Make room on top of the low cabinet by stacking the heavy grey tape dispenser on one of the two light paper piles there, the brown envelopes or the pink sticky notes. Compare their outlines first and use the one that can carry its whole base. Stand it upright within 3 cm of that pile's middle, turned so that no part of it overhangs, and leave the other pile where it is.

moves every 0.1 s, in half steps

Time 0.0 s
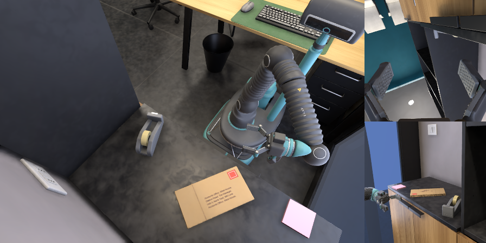C560 R547669326405507532468481407096e586647401

hold
R500494500
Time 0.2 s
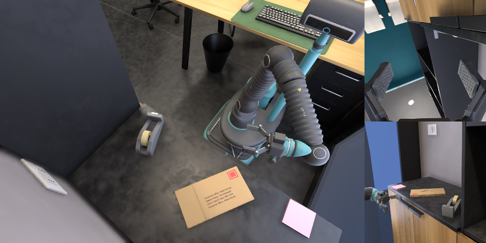C560 R547669326405507532468481407096e586647401

R500482500e500482500
R500466500e500464500
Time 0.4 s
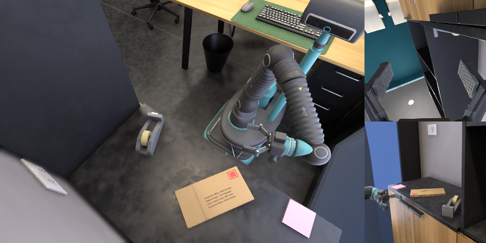C560 R547667326405507532468481407096e586646401

R499452502e500454500
R500448500e499456502
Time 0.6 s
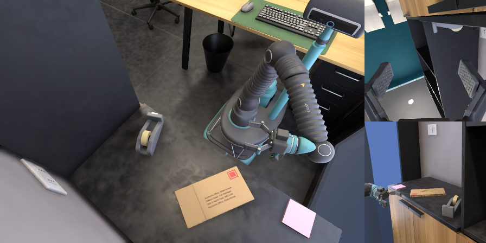C560 R547661326405507532467481407096e586641401

R500450500e499458502
R500458500e500458500
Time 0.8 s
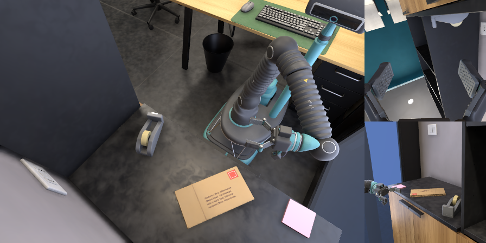C560 R547657326405507532467481407096e586636401

R499458502e500458500
R500458500e500458500
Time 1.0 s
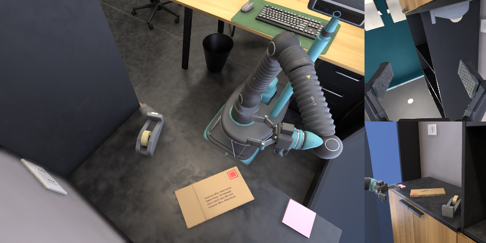C560 R547651326405507532467481407096e586632401

R500462500e501458498
R500476500e501462498
